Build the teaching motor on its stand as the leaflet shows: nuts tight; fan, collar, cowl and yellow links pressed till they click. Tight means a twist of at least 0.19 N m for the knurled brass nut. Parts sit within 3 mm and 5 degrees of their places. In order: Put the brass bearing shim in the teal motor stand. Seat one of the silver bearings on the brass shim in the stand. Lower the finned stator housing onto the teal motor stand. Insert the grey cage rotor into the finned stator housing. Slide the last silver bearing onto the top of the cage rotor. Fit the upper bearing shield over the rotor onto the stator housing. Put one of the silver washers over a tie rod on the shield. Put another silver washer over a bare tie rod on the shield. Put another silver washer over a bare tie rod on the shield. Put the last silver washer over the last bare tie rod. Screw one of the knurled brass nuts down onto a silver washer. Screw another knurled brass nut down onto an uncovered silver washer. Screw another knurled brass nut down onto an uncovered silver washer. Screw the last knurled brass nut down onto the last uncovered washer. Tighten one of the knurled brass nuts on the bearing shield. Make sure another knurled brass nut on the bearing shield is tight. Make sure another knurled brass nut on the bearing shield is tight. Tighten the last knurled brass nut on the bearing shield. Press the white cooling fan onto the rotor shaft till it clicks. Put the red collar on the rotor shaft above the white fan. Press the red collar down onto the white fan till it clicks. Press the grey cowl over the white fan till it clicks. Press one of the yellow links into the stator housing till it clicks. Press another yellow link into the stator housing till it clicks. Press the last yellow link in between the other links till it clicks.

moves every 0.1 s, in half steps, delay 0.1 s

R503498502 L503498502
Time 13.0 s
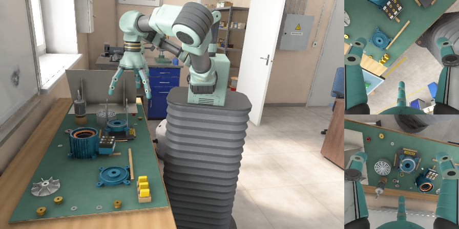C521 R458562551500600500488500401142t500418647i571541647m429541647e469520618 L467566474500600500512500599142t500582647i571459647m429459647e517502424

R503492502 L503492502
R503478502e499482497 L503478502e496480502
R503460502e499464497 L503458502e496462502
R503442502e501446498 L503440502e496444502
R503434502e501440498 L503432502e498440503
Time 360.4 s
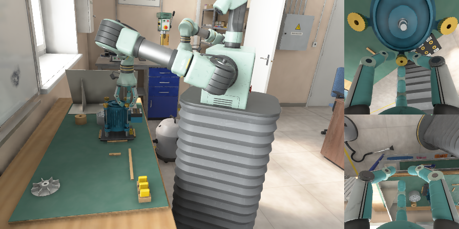C521 R522566617500600499464499407031t500477647i520512646m480512647e586527638 L453595522500600500502500600027t500521647i518489647m481489647e454515454

L501498496502502501500t500495500i495503500m505502500
L501498496502516501500t500495500i497502500m501500500
L501498496500532500500t500496498i493504496m507504497
L502500497500544500500t500488493i483510489m517510490
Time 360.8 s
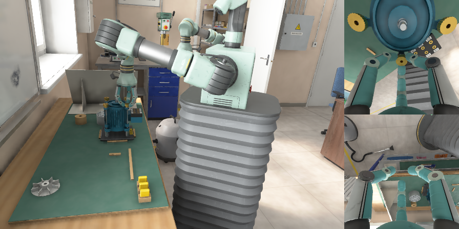C521 R522566617500600499464499407031t500477647i520512646m480512647e586527638 L453595522500600500504500600021t500518648i516491648m483490648e454515454

L502498497500550500500t500480488i475515482m526514482
L502498497500550500500t500481490i478515485m524512485
L502496497500550500500t500485492i484514488m521509488
L504496498500550500500t500483491i483517487m524509486
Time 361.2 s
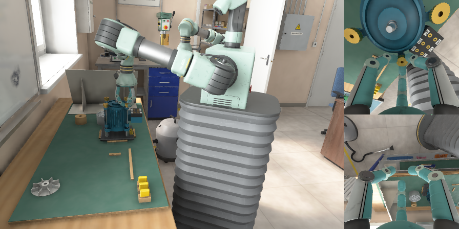C521 R522566617500600499464499407031t500477647i520512646m480512647e586527638 L453596522500600500531500595017t500517646i511489646m483494646e454515454

L505496496500550500500t500480489i482519485m527509484
L505496496500540500500t500479488i482522484m529508483
L503496495500530500500
L502498497500492500500t500480489i483524484m530506483
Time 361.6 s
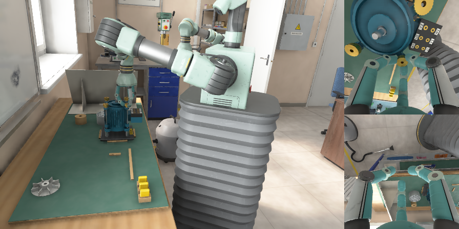C521 R522566617500600499464499407031t500477647i520512646m480512647e586527638 L453596522500600500555500583018t500517646i510487645m482496646e454514455

hold
Li484525484m531505483
hold
Lt499480489m531505483
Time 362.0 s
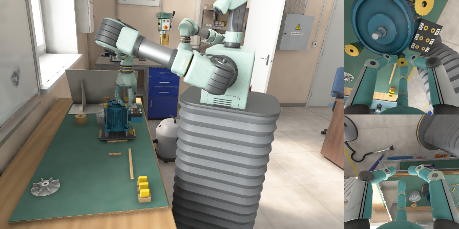C521 R522566617500600499464499407031t500477647i520512646m480512647e586527638 L453596522500600500552500585018t500517646i511489646m482495646e454514455

Lt500486493i486515490m521506489
Lt500497499i495499498m505501498
Lt500502500i499496500m499500500
Lt500503500i501496500m499499500
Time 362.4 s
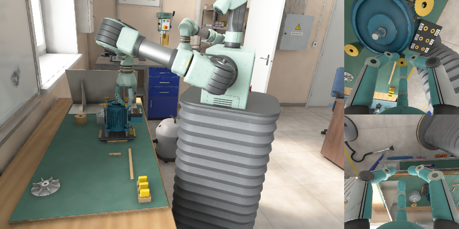C521 R522566617500600499464499407031t500477647i520512646m480512647e586527638 L453596522500600500552500585019t500517646i514493646m481495646e454514455

Lt500504500i501495500m498499500
Lt500504500i501496500m498498500
Li501496500
Lt500501500i502498500
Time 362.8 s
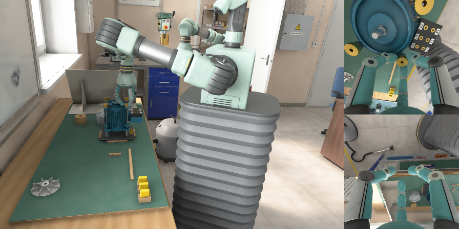C521 R522566617500600499464499407031t500477647i520512646m480512647e586527638 L453596522500600500552500585026t500522646i515488646m479493646e454514455

L501490498500498500500i503500500m501497500
L502470497500492500500t500501500i504501500m501497500
L493450496502478501500m501497500
L472440491502454501500m500498500
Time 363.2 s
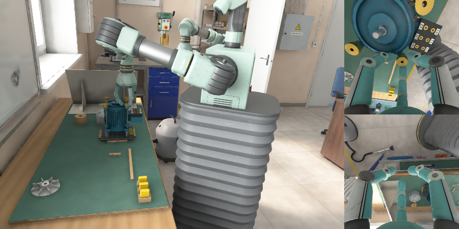C521 R522566617500600499464499407031t500477647i520512646m480512647e586527638 L453595522500600500551500586029t500523646i518487646m479491647e455514455

L446448483500432500500i502500500m500498500
L415470479500418500500
L397496474500412500500
L397522474500410500500
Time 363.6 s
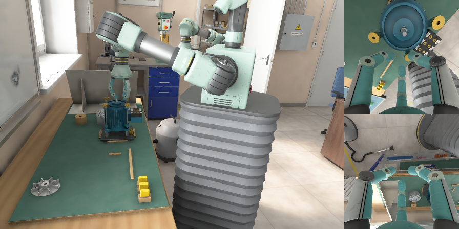C521 R522566617500600499464499407031t500477647i520512646m480512647e586527638 L443586520500600500514500599031t500523646i521488646m479488647e455511452

L415538479500420500500
L450546485500446500500
L478544493499472502500
L498528496
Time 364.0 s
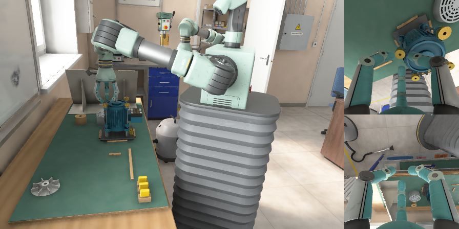C521 R522566617500600499464499407031t500477647i520512646m480512647e586527638 L430591517501600500474500596032t500523646i521488646m479488647e454516452

hold
hold
hold
hold
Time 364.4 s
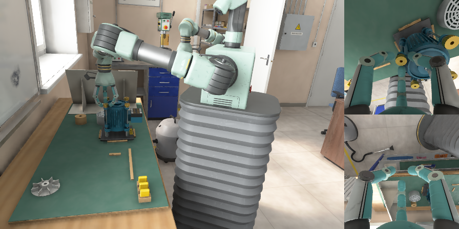C521 R522566617500600499464499407031t500477647i520512646m480512647e586527638 L429595517500600499470501595032t500523646i521488646m479488647e453518453

Lt500496500i497502500m504502500
L501500496
Lt500496501i497502501m504502500
L502498497502502501500t500496501i497502501m504503500
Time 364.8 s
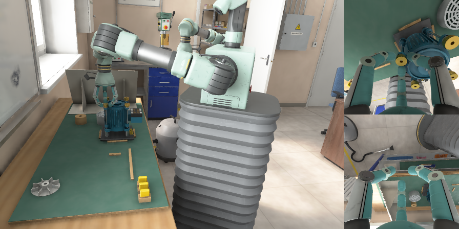C521 R522566617500600499464499407031t500477647i520512646m480512647e586527638 L429595517500600499470501595025t500520646i519489646m482490647e453518453

L502498497502516501500t500495500i496502500m504503500
L502496497500532500500t500499500i495503500m501500500
L502498497500546500500t500495497i495503497m506503497
L502498497500550500500t500487494i485509492m516509491
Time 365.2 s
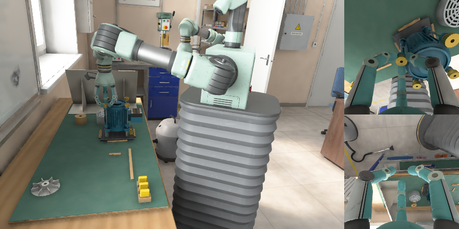C521 R522566617500600499464499407031t500477647i520512646m480512647e586527638 L429595517500600500480500598021t500518647i516490647m483491647e453518453

L502498497500550500500t500482491i482512488m521511487
L502496497500550500500i482513488m522511487
L505496496500550500500t500481490i482515487m525511485
L505496496500550500500t500479489i481517486m528511483
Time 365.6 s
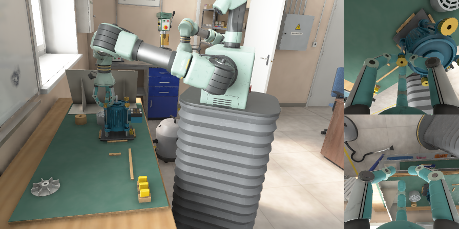C521 R522566617500600499464499407031t500477647i520512646m480512647e586527638 L429596517500600500506500600018t500517647i512490646m483493646e453518453

L503496495500540500500t500478488i480519485m529511482
L501496496500530500500i479520484m528509483
L499496497500520500500i480521483m527507483
L499496497500518500500
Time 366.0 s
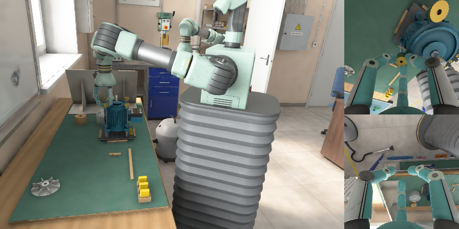C521 R522566617500600499464499407031t500477647i520512646m480512647e586527638 L429596517500600500532500595017t500516646i512488646m485497646e453518453

L499496497500516500500i481523483m528505483
L501496496500518500500
L501494496500528500500i483525483m529503483
L499494497500538500500
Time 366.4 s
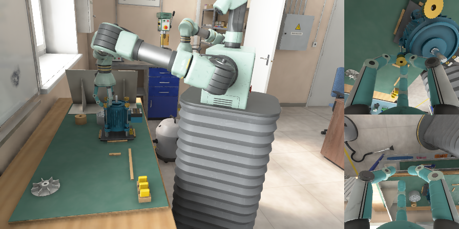C521 R522566617500600499464499407031t500477647i520512646m480512647e586527638 L429596517500600500540500592017t500516646i512488646m484497645e453518453

L499494497500536500500t499479488i483526483m530501484
L499494497502528501500t499479488i484527483m530500484
L502498497500488500500t499479488i485529483m531499484
hold
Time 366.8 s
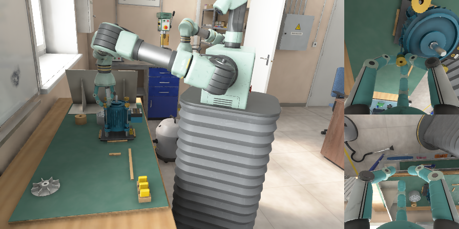C521 R522566617500600499464499407031t500477647i520512646m480512647e586527638 L429596517500600500557500582017t500516646i511487645m484498645e453518453

Lt499479488i485530482m531497484
hold
hold
Lt499489495i488513492m516499493
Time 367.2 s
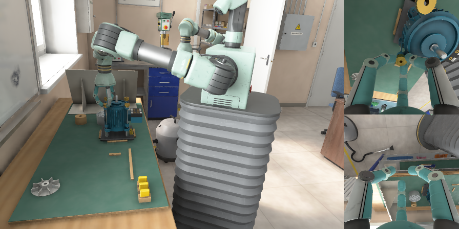C521 R522566617500600499464499407031t500477647i520512646m480512647e586527638 L429596517501600499548500588016t500516646i513488646m485497645e453518453

Lt500501500i499500500m500501500
Lt500502500i501500500m499499500
Lt500503500i503500500m498498500
Lt500503500i504500500m498497500
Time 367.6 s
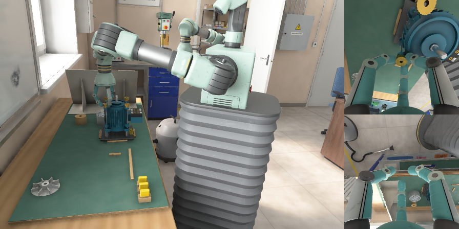C521 R522566617500600499464499407031t500477647i520512646m480512647e586527638 L429596517500600499549500587021t500518646i514486646m482497646e453518453

Lt500505500i505499500m497495500
Lt500506500i504501500m497494500
Lt500506501m499494501
L504486498500496500500t500506502i502502501
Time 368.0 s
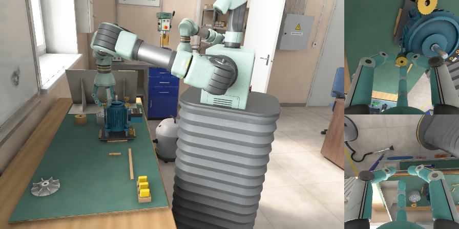C521 R522566617500600499464499407031t500477647i520512646m480512647e586527638 L429596516500600499549500587028t500520645i519487646m480491646e453518453

L503466499500490500500t500507502
L501448506502470501500i501500500m500499500
L498442518502442501500t500499500
L495452533500418500500
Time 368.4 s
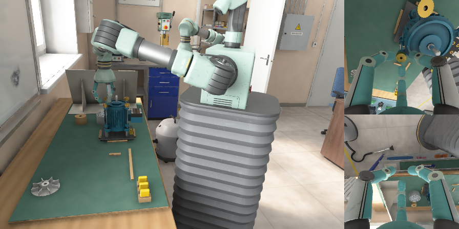C521 R522566617500600499464499407031t500477647i520512646m480512647e586527638 L429589518500600500535500594033t500527647i520488646m480489647e454514453

L489468548500406500500
L488484557500402500500
L489496563500402500500
L489504563500402500500
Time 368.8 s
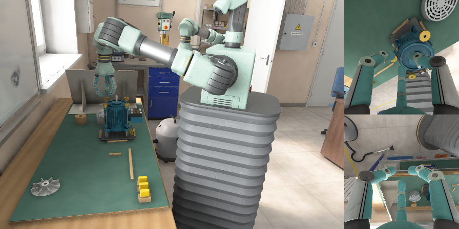C521 R522566617500600499464499407031t500477647i520512646m480512647e586527638 L427585526501600500487500599032t500524647i520488646m480488647e455514461

L489508563500402500500
L488516557501402503500
L489524553501402503500
L493534539501418503500
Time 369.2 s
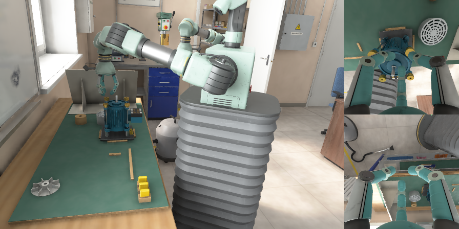C521 R522566617500600499464499407031t500477647i520512646m480512647e586527638 L425587537501600500435501576032t500524647i520488646m480488647e458518473

L497544522500446500500
L500540507
L501524498502492501500
L503508495
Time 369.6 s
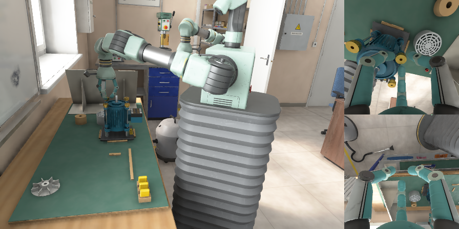C521 R522566617500600499464499407031t500477647i520512646m480512647e586527638 L424595541501600499415501552032t500524647i520488646m480488647e459524480

hold
L503496495500500500500
hold
hold
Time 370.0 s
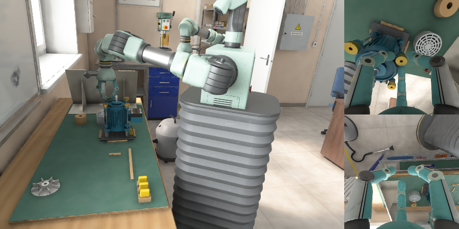C521 R522566617500600500464499407031t500477647i520512646m480512647e586527638 L424595541500600500414500552032t500524647i520488646m480488647e458525480

hold
L502498497
Lt500495500i497502500m504502500
hold
L502500497t500495500i497503500m504502500
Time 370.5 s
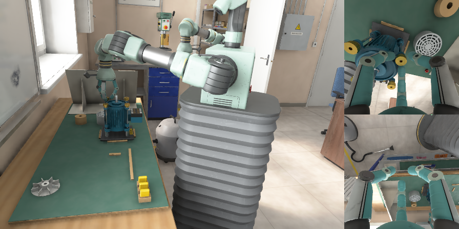C521 R522566617500600499464499407031t500477647i520512646m480512647e586527638 L424595541500600500414500552030t500523647i520488646m480489647e458525480

Lt500495500i496503500m504502500
L502498497500504500500t500495500i499501500m504502500
L502498497500516500500t500499500m501501500
L503498495500532500500t500492496i489506495m510506495
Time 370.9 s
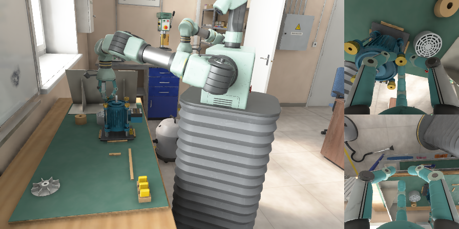C521 R522566617500600499464499407031t500477647i520512646m480512647e586527638 L424595541500600500415500552021t500517647i517490647m484491647e458525480

L503498495500544500500t500486492i481511489m518511489
L503498495500550500500t500485492i481512489m519510488
L502496497500550500500i483512490
L504496498502550501500t500485492i484512489m522509487
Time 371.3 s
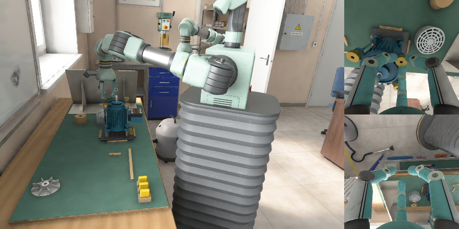C521 R522566617500600499464499407031t500477647i520512646m480512647e586527638 L424596541500600500428501569018t500516646i514490646m484493646e458525480

L505496496502550501500t500483491i482515488m525509486
L505496496502552501500t500481489i481518485m527509483
L503496495500552500500t500480489i480519484m528508483
L501496496500550500500t500482490i482519486m525505486
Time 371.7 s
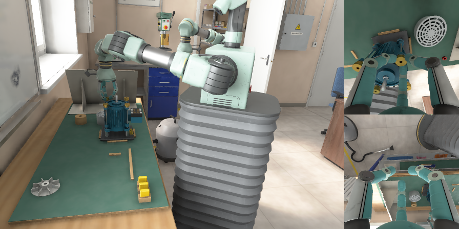C521 R522566617500600499464499407031t500477647i520512646m480512647e586527638 L424596541500600500451500587017t500516646i513488646m484496645e458525480

L501496496500550500500t500481489i481522484m528504484
L502496494500550500500i482524484
L502496494500550500500i483525484m529502484
L502494494500548500500i483526484m529501484
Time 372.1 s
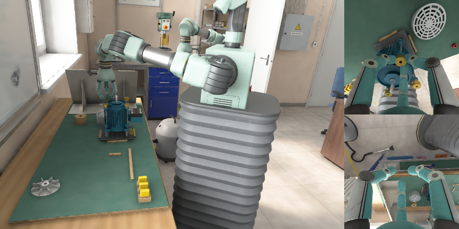C521 R522566617500600499464499407031t500477647i520512646m480512647e586527638 L424596541500600500479500598016t500515645i512486645m484498645e458525480

L501494496500540500500
L499494494500530500500t499482490i484527483m530500484
L499496494500522500500
L499496494502518501500t499482490i485529483m530498484
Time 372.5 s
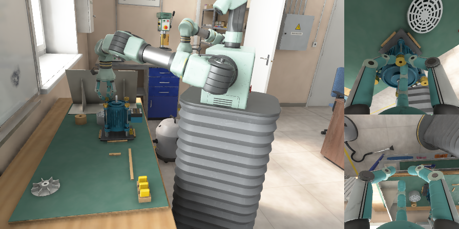C521 R522566617500600499464499407031t500477647i520512646m480512647e586527638 L424596541501600500503500600016t500515645i512486645m485498645e459525480

L502498497500498500500
Lt499482490i485529483m531497484
L502498497500492500500
Lt499482490i484529483m531496484
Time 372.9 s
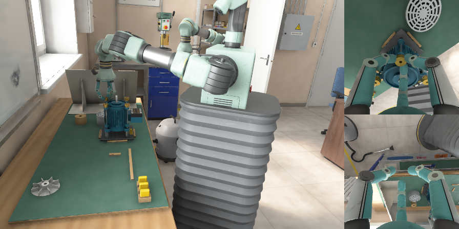C521 R522566617500600499464499407031t500477647i520512646m480512647e586527638 L424596541501600500506500600016t500515645i514488646m485497645e459525480

hold
Lt499484492i481522484m526501486
Lt500494497i491509495m510502496
Lt500501500i498498500m499501500
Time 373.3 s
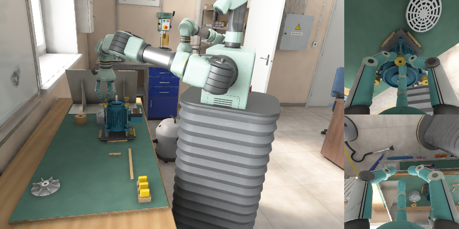C521 R522566617500600499464499407031t500477647i520512646m480512647e586527638 L424596541501600500505500600017t500514645i517491646m486495645e459525480

Lt500502500i500498500m498500500
Lt500503500i502498500m498498500
Lt500503500i503498500m498498500
hold
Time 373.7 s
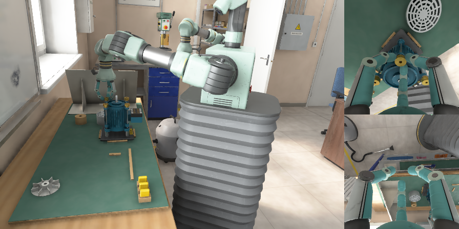C521 R522566617500600499464499407031t500477647i520512646m480512647e586527638 L424596542500600500506500600022t500517646i517488646m482496646e459525480

Li500500499m499498500
Lt500501500
Lt500503500i500501500m499497500
L502494497t500503501i501501501m499496501
L503478495i502501501
